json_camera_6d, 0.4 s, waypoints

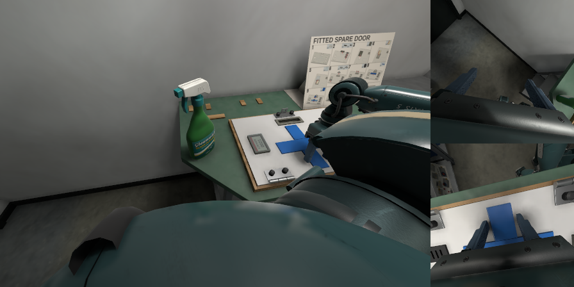R 337 43 475, 5 82 58, -98 15 -13, 60. L -448 10 136, -30 30 91, 78 -47 41, 105. Base. Head -31 49. Camera 419, 0 -65 -76
{"right": {"position": [0.337, 0.043, 0.475], "rotation": [0.190, 0.558, -0.808, -0.981, 0.148, -0.128], "gripper": 0.060}, "left": {"position": [-0.448, 0.010, 0.136], "rotation": [-0.554, -0.827, 0.093, 0.777, -0.474, 0.415], "gripper": 0.105}, "base": [0.000, 0.000, 0.000], "head": [-0.544, 0.863]}

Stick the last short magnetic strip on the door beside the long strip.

{"right": {"position": [0.338, -0.059, 0.356], "rotation": [0.183, 0.553, -0.813, -0.982, 0.146, -0.122], "gripper": 0.060}, "left": {"position": [-0.448, 0.010, 0.136], "rotation": [-0.554, -0.827, 0.093, 0.777, -0.474, 0.415], "gripper": 0.105}, "base": [0.000, 0.000, 0.000], "head": [-0.543, 0.863]}
